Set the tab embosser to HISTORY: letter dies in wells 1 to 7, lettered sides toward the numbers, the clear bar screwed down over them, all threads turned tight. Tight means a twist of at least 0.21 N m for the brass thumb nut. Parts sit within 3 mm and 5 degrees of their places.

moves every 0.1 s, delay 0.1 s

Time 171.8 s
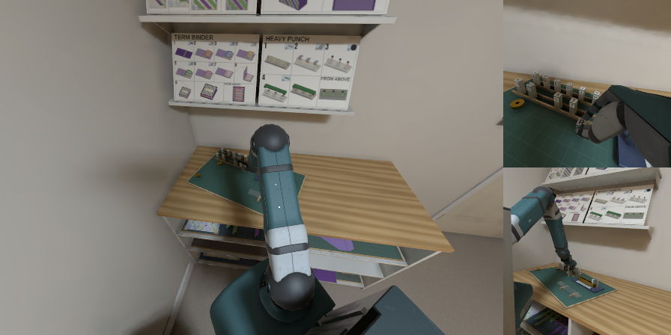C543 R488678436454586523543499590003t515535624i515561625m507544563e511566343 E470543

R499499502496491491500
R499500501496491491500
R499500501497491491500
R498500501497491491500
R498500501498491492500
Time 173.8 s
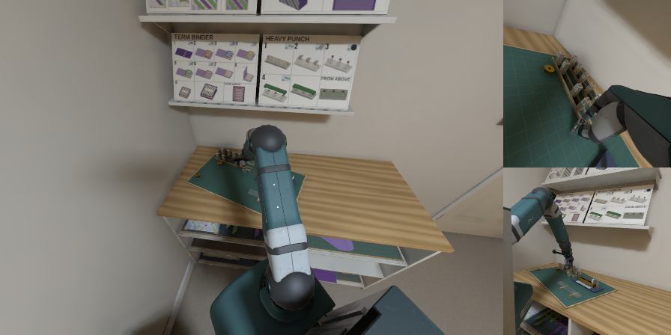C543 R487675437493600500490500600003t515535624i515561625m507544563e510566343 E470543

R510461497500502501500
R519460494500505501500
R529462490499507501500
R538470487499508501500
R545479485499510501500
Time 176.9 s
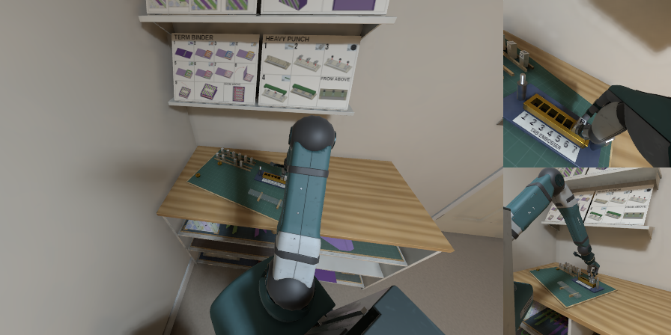C543 R545674417485599506541500591003t515535624i515561625m507544563e533554332 E470543

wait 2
Rt501505499i501495499
Rt501500500i500499500
Rt500498500i500502500
Rt500496500i500504500
hold
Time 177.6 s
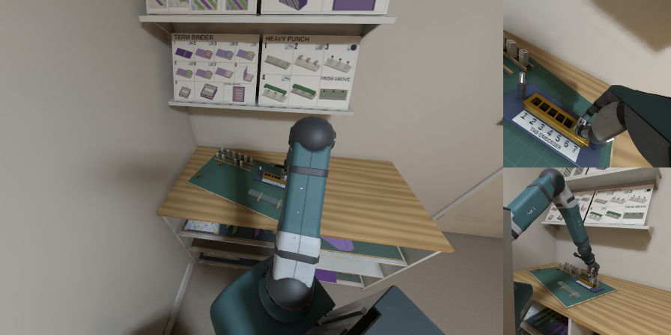C543 R545675417485599507541500591006t515533625i515562626m507544563e533554332 E470543

hold
Rt500497500m500499504
Rm499500506
Rm499500507
Rm499500506
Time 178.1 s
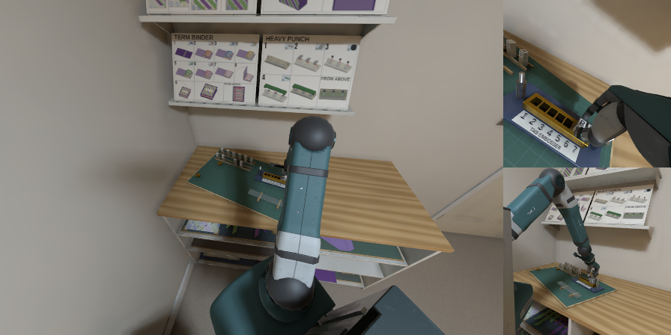C543 R545675417485599507541500591010t515529625i516566626m507544566e533555332 E470543

R500498500m500500505
R500496500m500499503
R500496500m500500502
Rm500500502
hold
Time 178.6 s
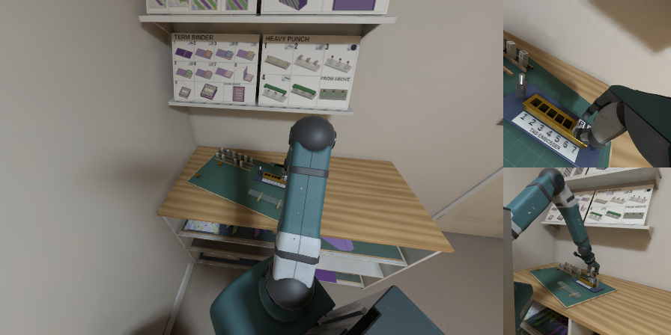C543 R545673417485599507541500591011t515528625i516566626m506543573e533554331 E470543

hold
R500490500t500498500i500502500
R498480500
R490473505501500502500t500498500
R479473511503500503500
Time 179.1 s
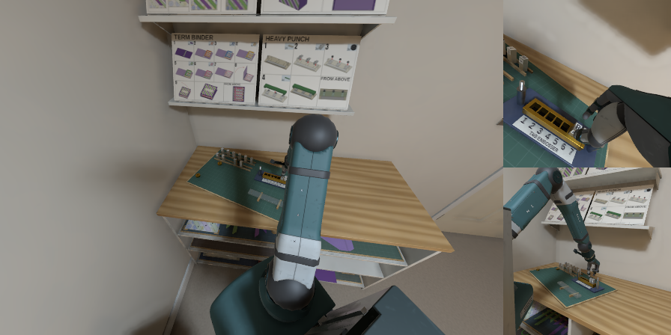C543 R544668418484599507541500591013t515527625i516567626m506543575e532552329 E470543

R467481518504500505500
R458491521505500506500
R454497523505499507500
R453499524506499507500
R453500525506500508500
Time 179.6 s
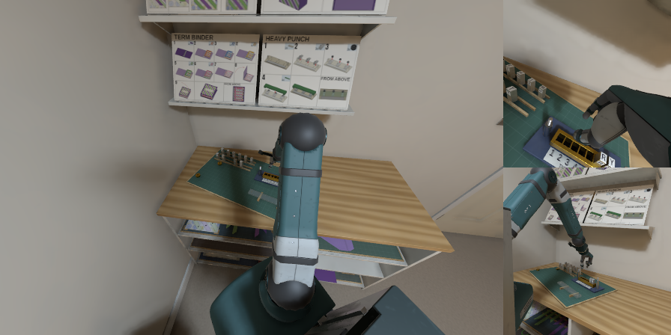C543 R522661430474595516541496591014t515526625i516568626m506544575e524552330 E470543

R453501524505500508500
R453500524505500508500
R453500524505500509500
R453501524505501509500
R454501524504500509500
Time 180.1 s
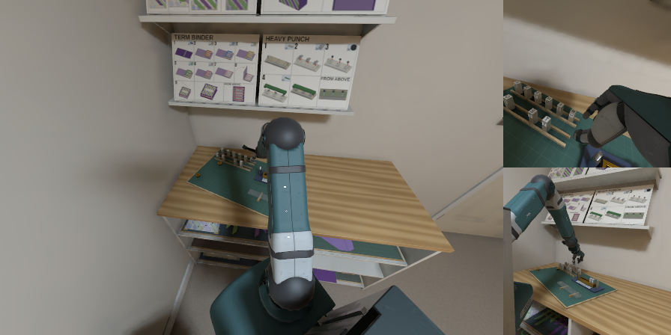C543 R498661443460589523542495591014t515526625i516568626m506544575e516559338 E470544

R454501524504500509500
R454501524504501510500
R454501524504501510500
R455501524503501510500
R457502523503501510500
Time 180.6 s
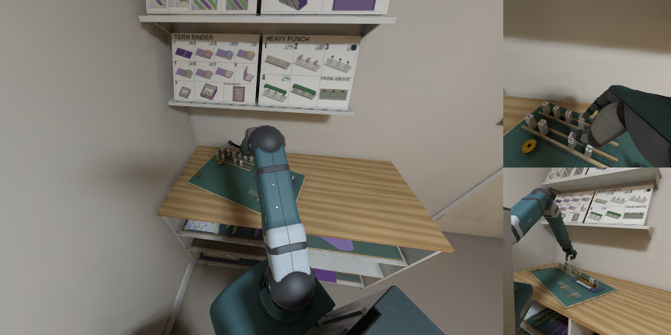C543 R476661455447580528543497590014t515526625i516568626m506544575e509567344 E470543

R460505521503501509500
R466509518502501507500
R474513514502501506500
R482517510502500505500
R488520506501500503500
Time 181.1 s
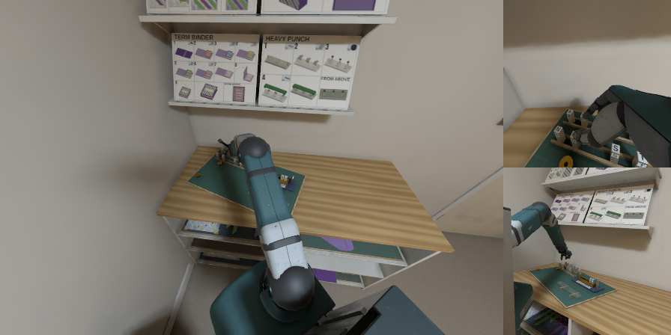C543 R457665464437571532545500589014t515526625i516568626m506544575e501580350 E470543

R494517503
R498512501
R500507500
hold
hold
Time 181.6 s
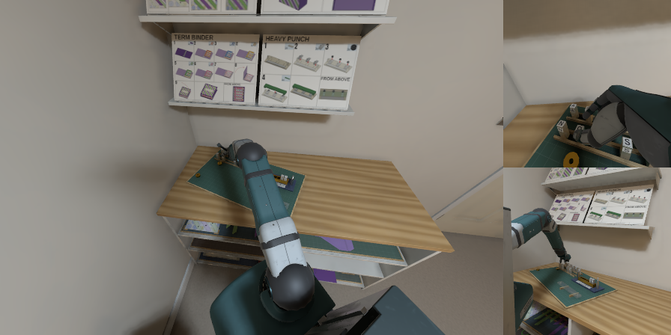C543 R455672466436570532545500589014t515526625i516568626m506544575e499587353 E470544

hold
R499506501501500501500
R497513502t500506500i500494500
R496515502500500501500
R496511502500500501500t500506500i500494500
R498507501t500505500i500493500
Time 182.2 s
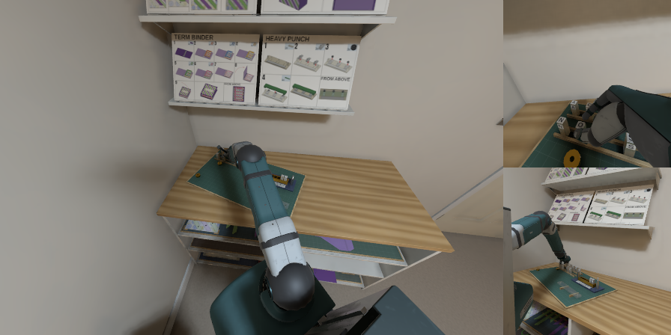C543 R454677466435569532545500589007t515531625i516563626m506544575e498591354 E470543

Rt500505500i500494500
R501500500t500501499i500497499
Rt500505498i501494498m500500499
Rt501509496i502491496m500500497
Rt501512496i502490496
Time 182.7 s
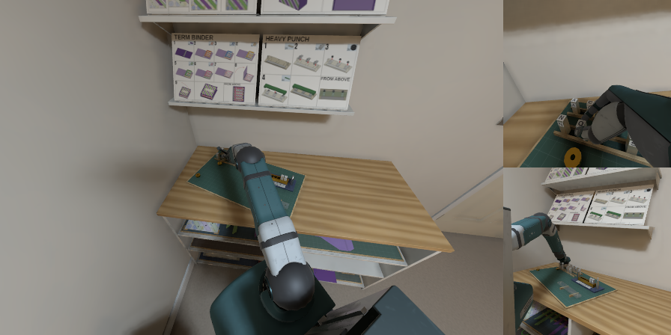C543 R453678466435569533545500589004t515532624i516560626m506544574e498592355 E470543

Rt501511497m500500497
Ri502490497m500500497
R500498500i501489497m500500497
R501489500m500500497
R503479498
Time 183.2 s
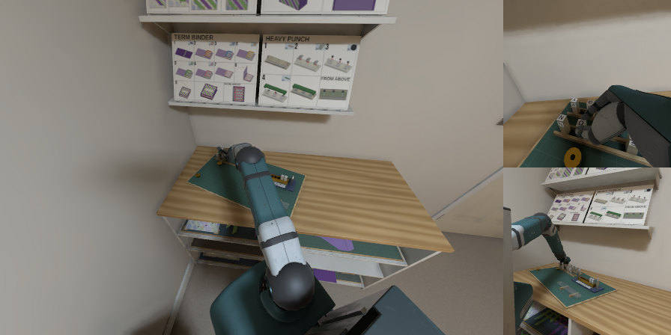C543 R453678466435569533545500589003t515534624i516560626m506544570e498592355 E470543

R508470492500501500500m500500497
R515467485500502500500
R525471476500503500500
R532481468500503500500t501511497m500500497
R536490463500504500500
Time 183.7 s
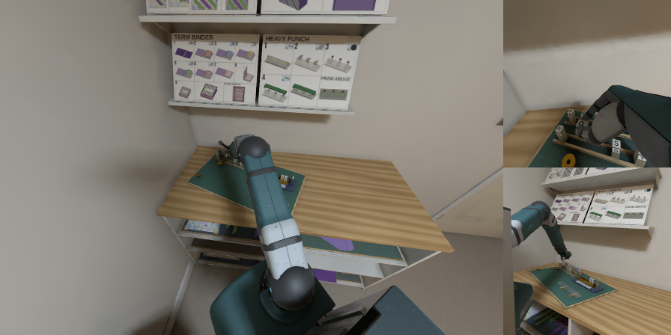C543 R460664461436568534547500588003t515533624i516559626m506544566e501577349 E470543

R537497462499504500500
R537504463499504500500m500501498
R536510464499505500500
R531518469499504500500
R525525475500503500500
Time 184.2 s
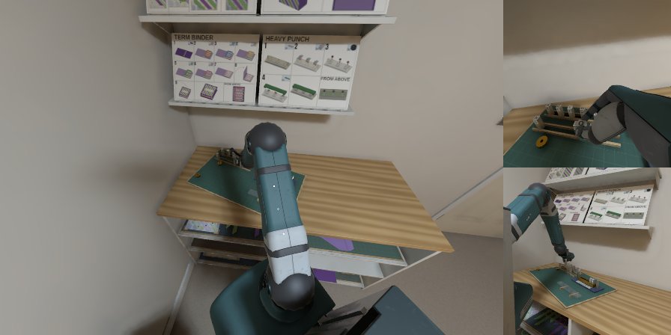C543 R479663442439568539554500584004t515533624i516559626m507545563e509562340 E470544

R516528484500502500500
R509527492
R503522497
R501515499
R501508500500500500500
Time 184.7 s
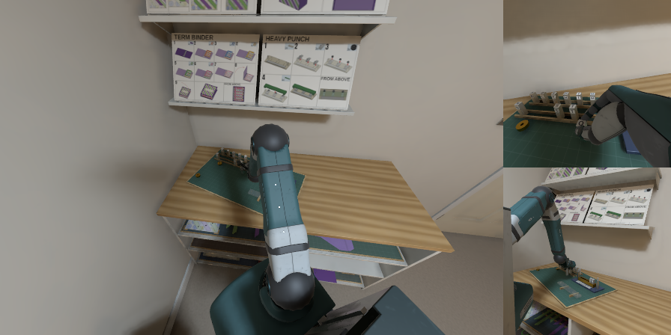C543 R487676434440568542557500582004t515533624i516559626m507545563e511566343 E470543

R501503500499500499500
R500500500497497496500
R499499501495495492500
R499499501494493490500
R499499502494493490500
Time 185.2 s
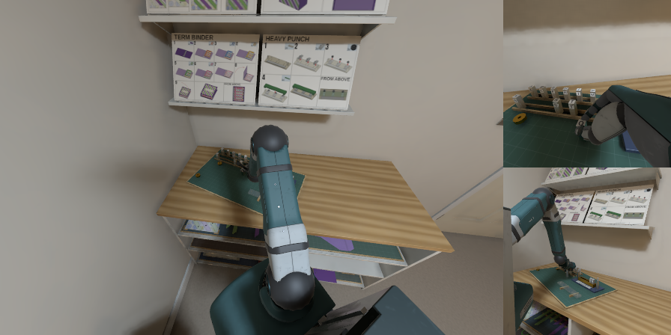C543 R487678434443573537554500584004t515533624i516559626m507545563e511566344 E470543

R499499502494493490500
R499499501495492490500
R499499501495492490500
R499499501495491490500
R499500502496491490500
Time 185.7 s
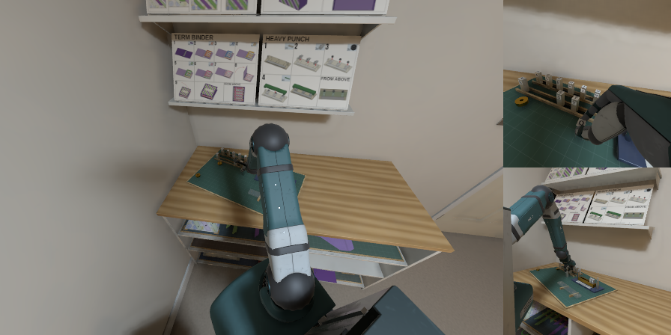C543 R487678434453586522542500591004t515533624i516559626m507545563e511565342 E470543

R499500502497491491500
R498500501497491491500
R498500501497490491500
R499500501497490491500
R499500501498490491500
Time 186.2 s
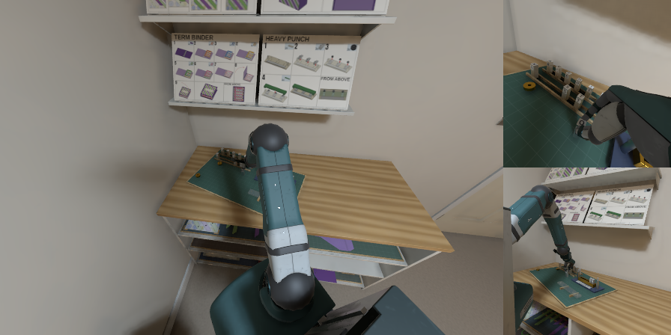C543 R487678435466594509526500597004t515534624i516559626m507545563e510565342 E470543

R499501500499490491500
R499501500499490491500
R498501500499489492500
R498501501499489492500
R498501501500489492500
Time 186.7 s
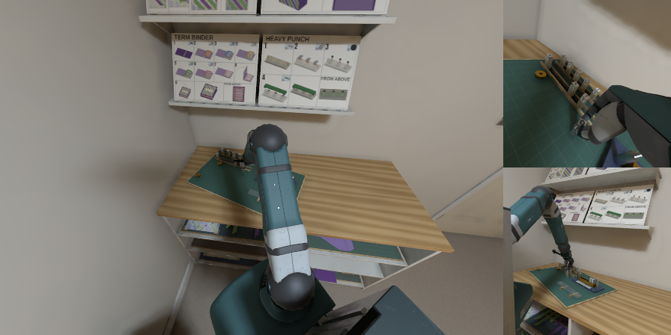C543 R486678435482598501505499600004t515534624i516559626m507545563e509565343 E470543

R499501500500490492500
R499501500500494495500
hold
hold
hold
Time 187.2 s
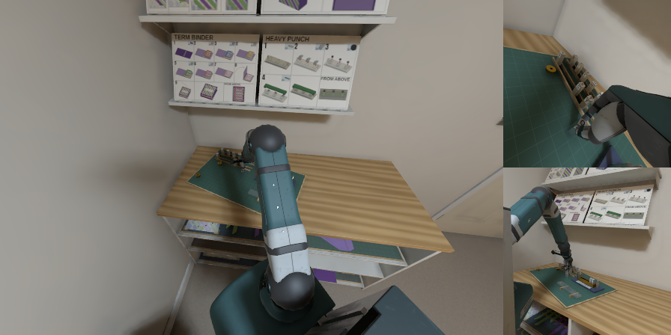C543 R486678435491600500493499600004t515534624i516559626m507545563e509566343 E470543

R501489500
R502476499
R506463499500501500500
R512458497500503501500
R523458494500505501500t500510497i502489496
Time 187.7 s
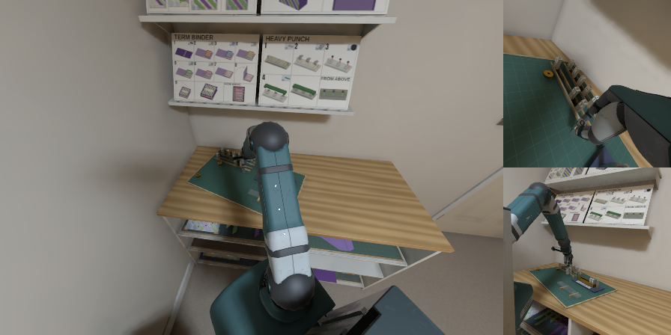C543 R487669434491600500494500600004t515533624i516559626m507545563e510561339 E470543

R534462490500508501500
R544471488499510502500
R551481486499512502500
R554491485499512501500
R555498485499512501500
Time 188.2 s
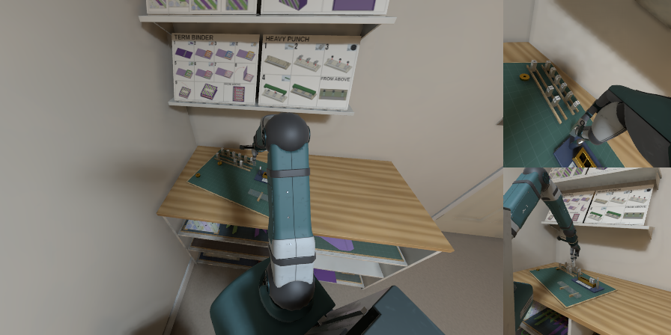C543 R506652429488599501509500600004t515533624i516559625m507545563e518550327 E470544

R556504485499513502500
R554509485499513502500
R549516487500512501500
R541523489500510501500
R528528493500507500500
